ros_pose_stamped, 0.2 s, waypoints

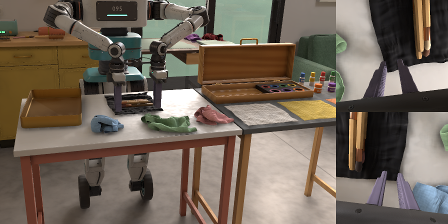R 492 -55 33, 0 1 -100, 100 2 0, 25. L 480 128 33, 0 0 -100, -100 -1 0, 27. Base. Camera 2111 -300 618, -90 27 -35, 27 96 3
right_pose: {position: {x: 0.4924, y: -0.0552, z: 0.0330}, orientation: {x: -0.700, y: -0.714, z: -0.002, w: 0.002}}
right_gripper: {position: 0.0248}
left_pose: {position: {x: 0.4802, y: 0.1281, z: 0.0334}, orientation: {x: -0.711, y: 0.703, z: 0.000, w: 0.001}}
left_gripper: {position: 0.0269}
base: {forward: 0.0000, left: 0.0000, turn_left: 0.000}

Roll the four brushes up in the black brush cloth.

right_pose: {position: {x: 0.4924, y: -0.0552, z: 0.0270}, orientation: {x: -0.701, y: -0.713, z: -0.002, w: 0.003}}
left_pose: {position: {x: 0.4802, y: 0.1281, z: 0.0274}, orientation: {x: -0.711, y: 0.703, z: 0.002, w: 0.000}}
left_gripper: {position: 0.0239}
